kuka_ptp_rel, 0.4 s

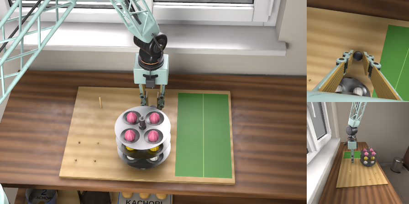R joints 42 52 105 0 22 -42, 599 -509 59, 0 0 -100, 1 -100 0, 32. Torso joints 227. Base. Camera -663 -647 1509, 66 7 -75, 8 -100 -2

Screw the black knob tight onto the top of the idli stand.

PTP_REL {A1 0.52, A2 -4.85, A3 1.56, A4 0.04, A5 3.31, A6 -9.44}
GRIP(21.7)
